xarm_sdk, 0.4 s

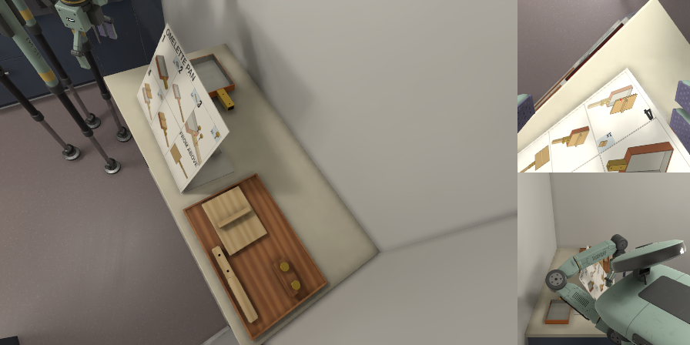R 439 -219 236, 0 0 -100, 0 100 0, 120. Base. Camera 913 -763 824, 6 46 -89, 97 20 17
arm.set_servo_cartesian([439.3, -219.3, 235.6, -179.9, 0.0, 179.9])
arm.set_gripper_position(849)
base.move(0.0, 0.0, 0.0)

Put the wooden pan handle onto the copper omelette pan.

arm.set_servo_cartesian([439.1, -220.1, 235.5, -180.0, 0.0, 179.9])
base.move(-12.9, -39.3, 2.3)
